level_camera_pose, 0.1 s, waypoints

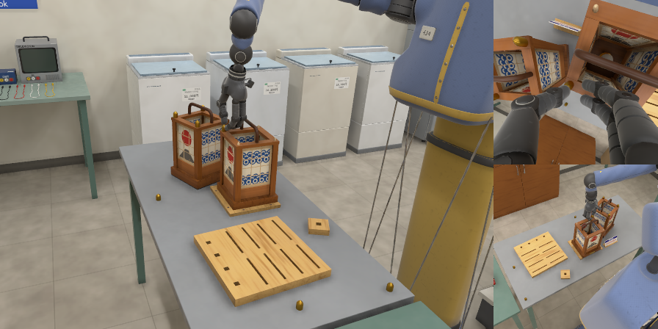R -49 519 1484, -15 97 17, 61 23 -76, 19, tips 0 -22 177, 15 20 178, -15 19 178. Base. Camera 1620, 2 42 91, 100 -4 0
R488630621485597517561523424019t500500500i500500500m500500500 B500500500

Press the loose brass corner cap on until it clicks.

R488622621486598517561522424028t500494501i500504500m500504500
